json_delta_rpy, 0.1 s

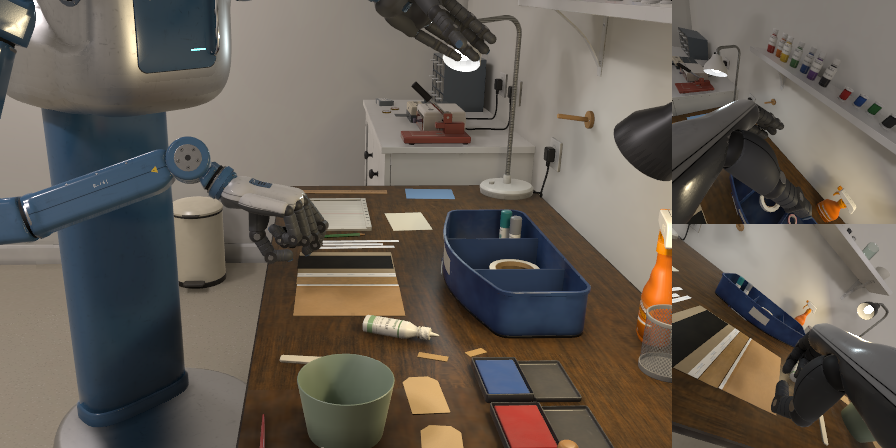R 444 56 93, 28 17 -94, 73 60 33, 5, tips 24 47 155, 25 86 156, 9 61 105, -14 57 94, -31 55 84. L 597 370 489, 79 17 -59, 26 -96 6, 136, tips 21 15 175, 30 -148 177, 6 -149 178, -18 -150 173, -40 -147 146. Camera 1355 -804 595, -65 69 -33, 73 69 0

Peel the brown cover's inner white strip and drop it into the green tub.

{"right": {"position": {"x": -13.1, "y": 10.1, "z": -9.2}, "rotation": {"roll": -1.5, "pitch": 2.5, "yaw": 0.8}}, "left": {"position": {"x": -0.1, "y": 0.5, "z": -0.1}}}
